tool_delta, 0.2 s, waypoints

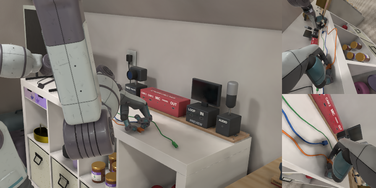R 12 489 1186, 29 87 -41, 86 -5 50, 6, tips 24 38 133, 26 76 135, 8 54 93. L -244 488 1498, 34 82 46, -84 5 54, 7, tips 24 -38 133, 26 -76 135, 8 -54 93. Camera 493, 1 28 96, 100 -3 0

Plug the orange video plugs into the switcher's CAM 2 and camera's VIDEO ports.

R501499502500500500497t501503498i500496498m500500498 L502501503500500500499t501498499i501503499m500500499
